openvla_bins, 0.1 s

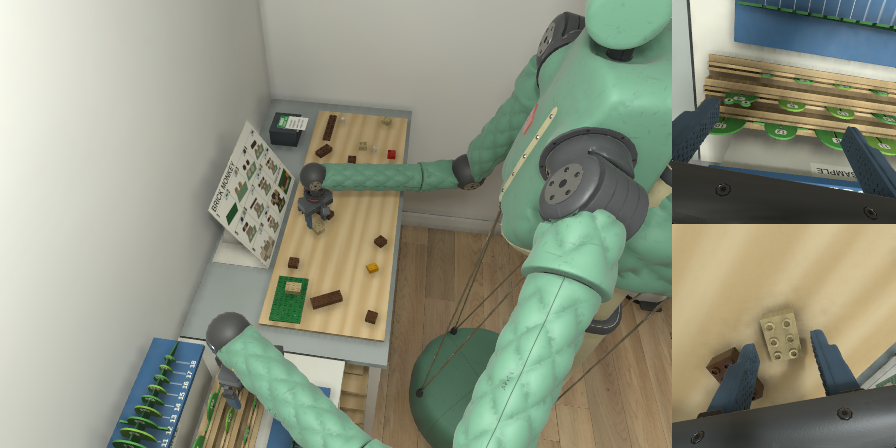R -66 -11 1698, 1 65 76, -78 48 -40, 48. L -203 348 1126, 1 64 77, -23 75 -62, 110. Base. Camera 2112, -1 -64 -77

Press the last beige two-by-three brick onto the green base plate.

128 132 133 128 128 128 110 128 128 128 128 128 128 255 128 128 128
